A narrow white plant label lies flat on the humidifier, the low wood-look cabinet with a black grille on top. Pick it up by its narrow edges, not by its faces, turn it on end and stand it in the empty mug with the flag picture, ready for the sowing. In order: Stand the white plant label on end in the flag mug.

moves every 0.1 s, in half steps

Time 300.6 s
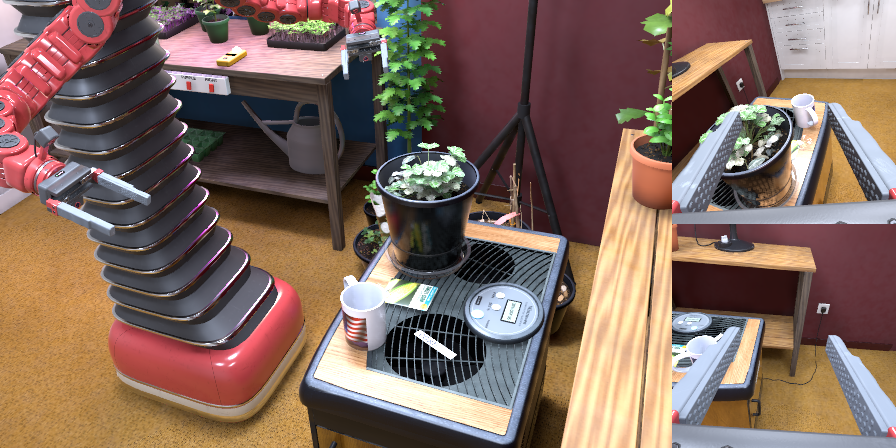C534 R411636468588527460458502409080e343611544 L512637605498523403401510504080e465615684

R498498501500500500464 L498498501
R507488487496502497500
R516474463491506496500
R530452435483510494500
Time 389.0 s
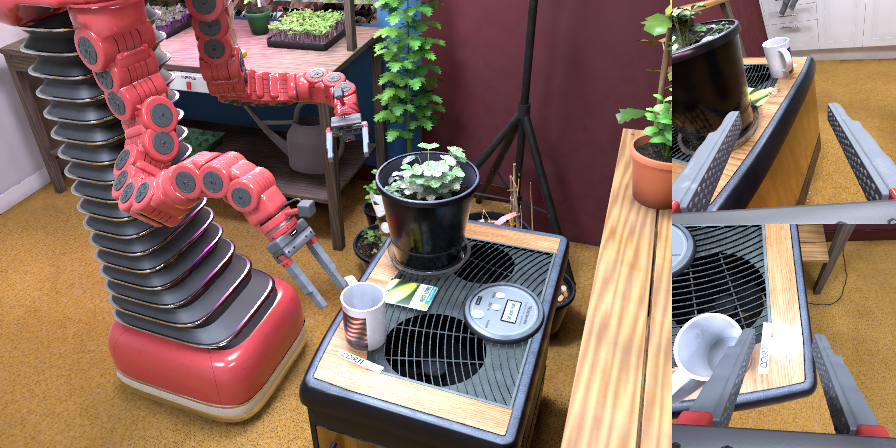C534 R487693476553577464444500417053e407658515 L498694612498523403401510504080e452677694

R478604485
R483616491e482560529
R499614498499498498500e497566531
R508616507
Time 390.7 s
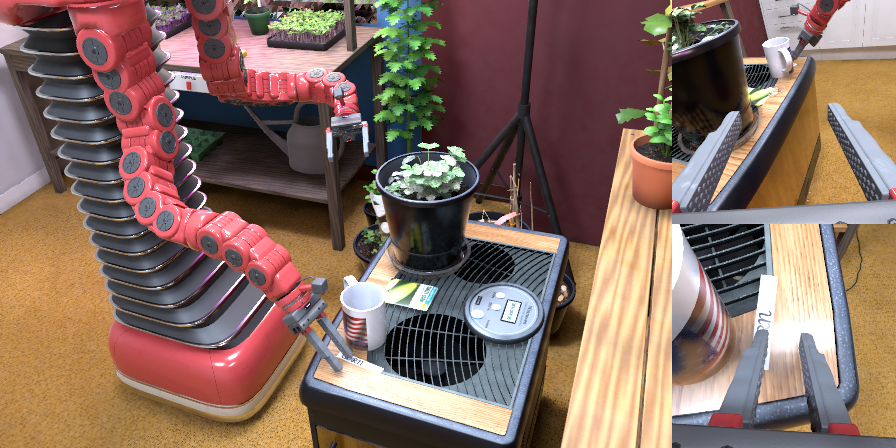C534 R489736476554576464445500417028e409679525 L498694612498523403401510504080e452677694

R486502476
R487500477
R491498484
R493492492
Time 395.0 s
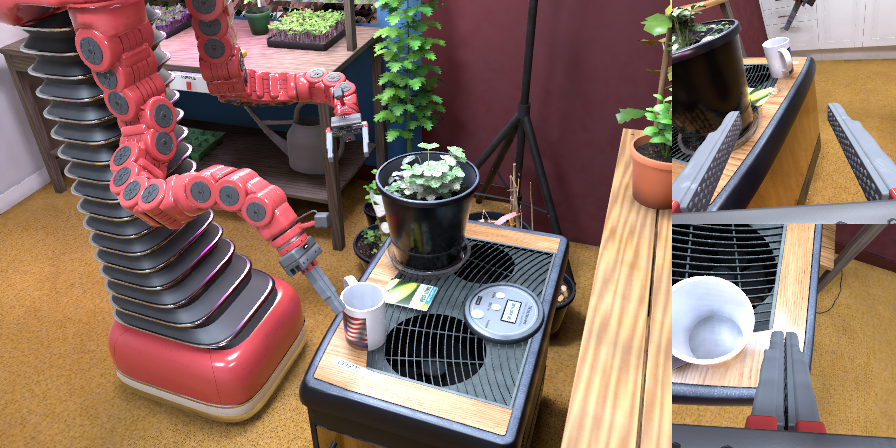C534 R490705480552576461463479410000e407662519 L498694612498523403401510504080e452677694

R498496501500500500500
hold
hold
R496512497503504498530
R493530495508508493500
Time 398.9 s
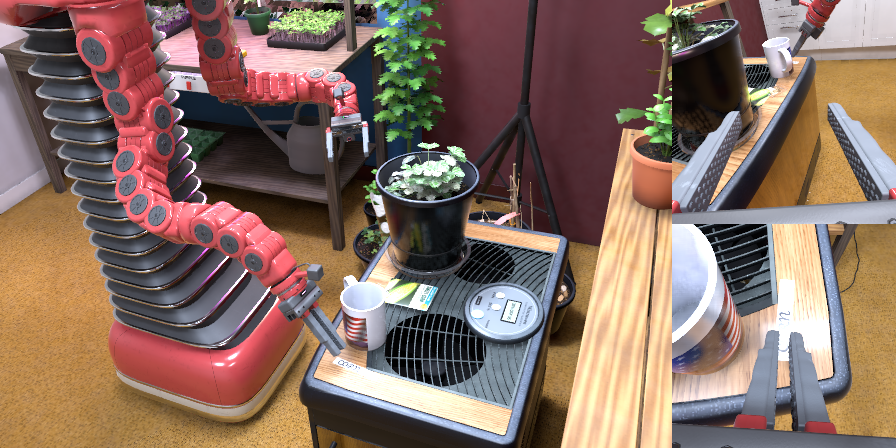C534 R488729478553576464444500417009e406676524 L498694612498523403401510504080e452677694

R500526500
R498530501
R498528501
R499520498
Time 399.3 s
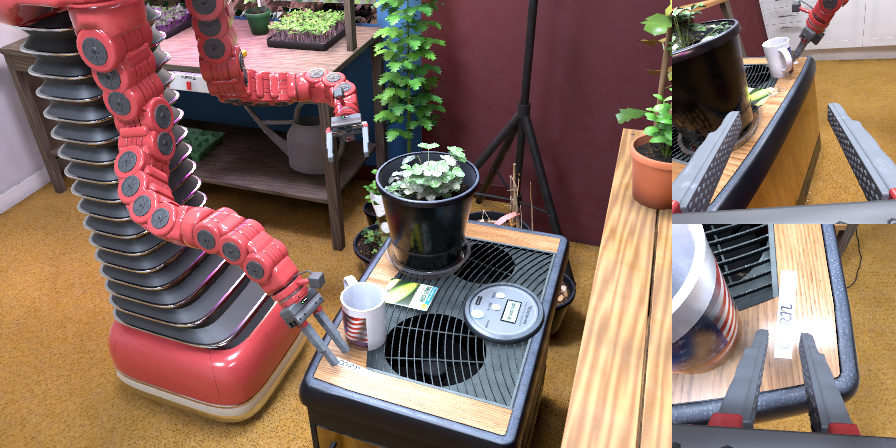C534 R488735478553577464444500417028e407679525 L498694612498523403401510504080e452677694

R500512500
hold
hold
hold
R498502501500500500486
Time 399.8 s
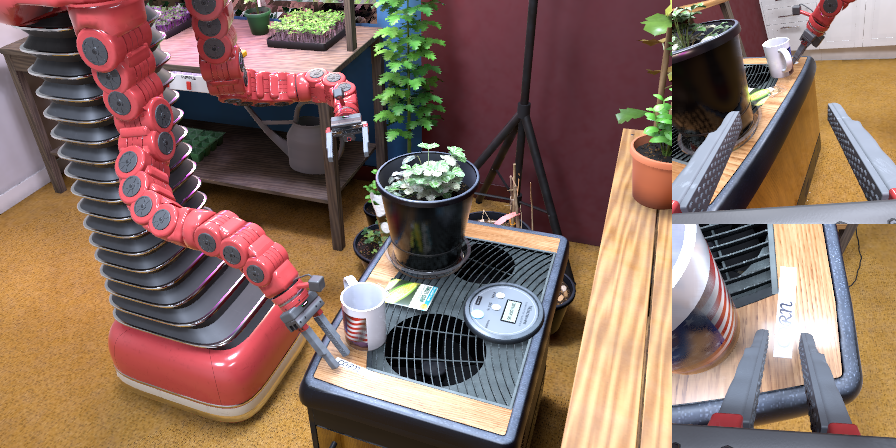C534 R488736478554576464444500417028e407679526 L498694612498523403401510504080e452677694

hold
hold
hold
hold
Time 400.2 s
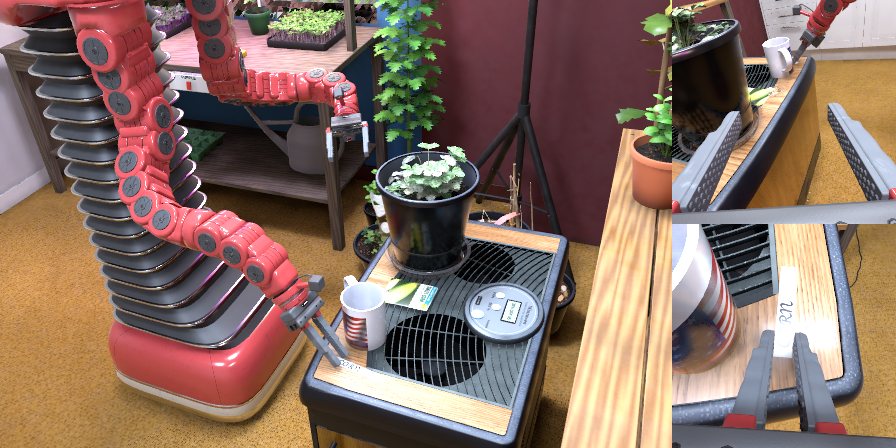C534 R488736478554576464444500417017e407679526 L498694612498523403401510504080e452677694

hold
R500498500501500502496
R500494500
R500484500
R498474501
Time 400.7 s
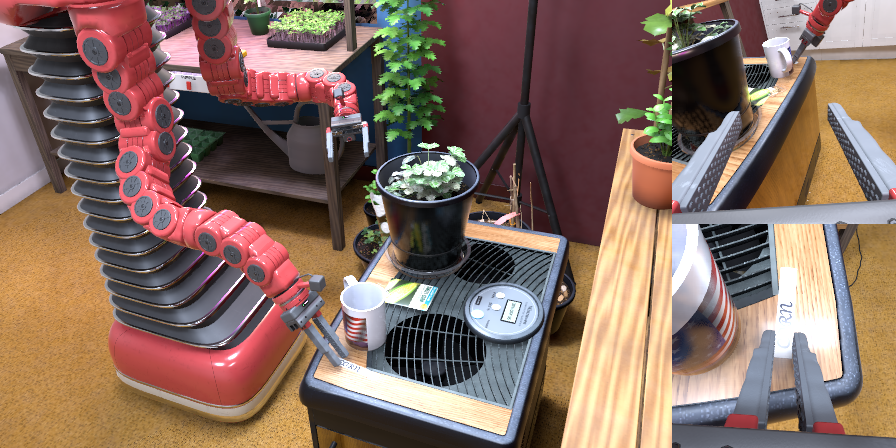C534 R488735478553577464444500417013e407679525 L498694612498523403401510504080e452677694

R497464499
R497464499
hold
hold
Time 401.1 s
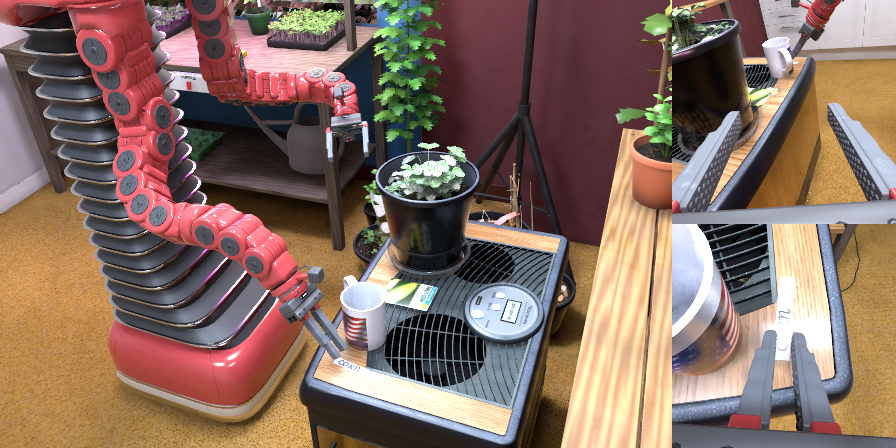C534 R488730478553577464444500417013e406676524 L498694612498523403401510504080e452677694

hold
hold
R498506501500500500513
R498514501
R498522501
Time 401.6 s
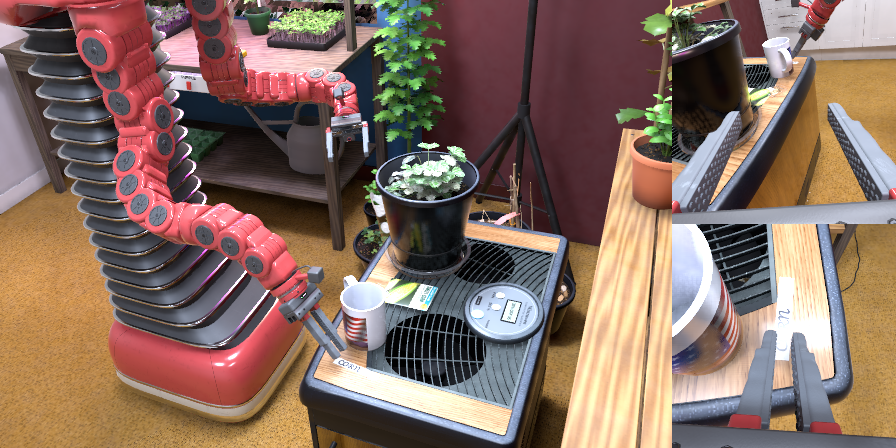C534 R488731478553577464444500417013e406677524 L498694612498523403401510504080e452677694

R500526500
R500524500
R501520502
R499514503
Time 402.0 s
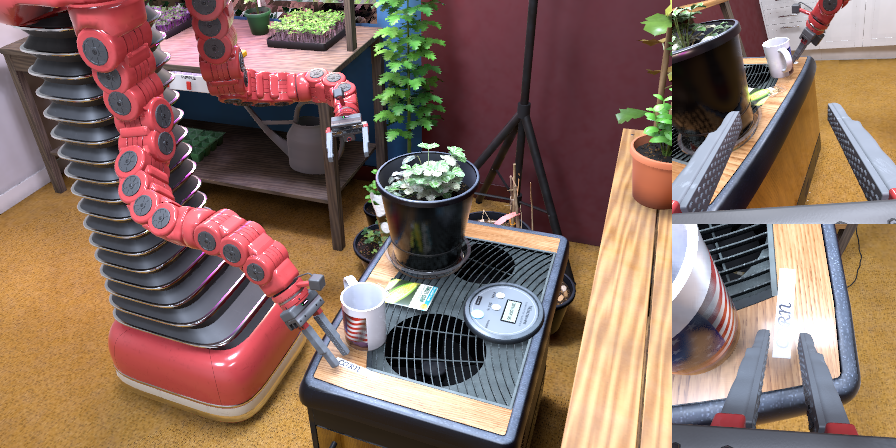C534 R488735478553577464444500417026e407678525 L498694612498523403401510504080e452677694

R499508503
R498504501
hold
hold
R498504501500500500488
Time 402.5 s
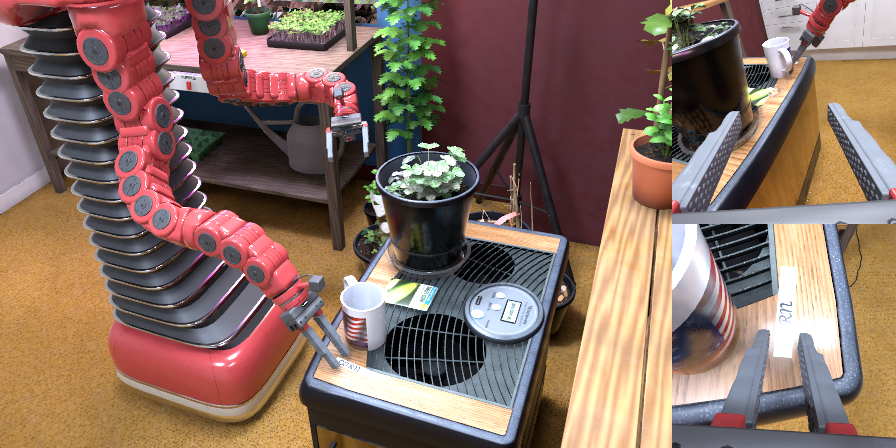C534 R488736478554576464444500417026e407679525 L498694612498523403401510504080e452677694

hold
hold
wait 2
R499504498501500502496
hold
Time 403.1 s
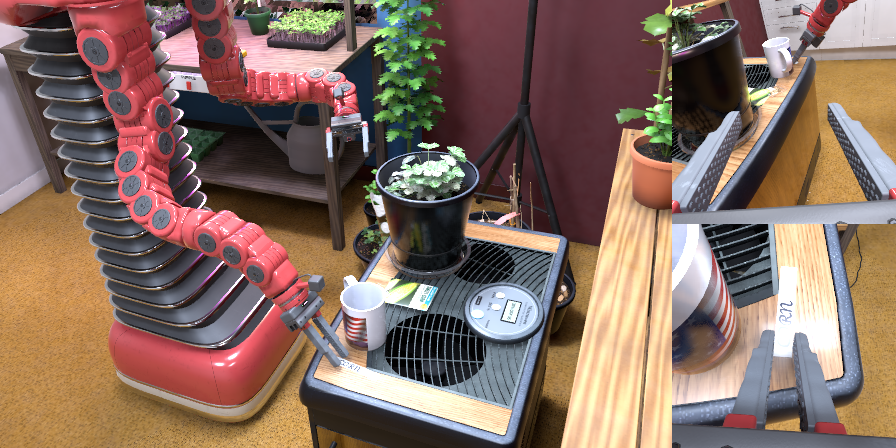C534 R488736478554576464444500417017e407679526 L498694612498523403401510504080e452677694

hold
R498504501
hold
R498504501501500502507
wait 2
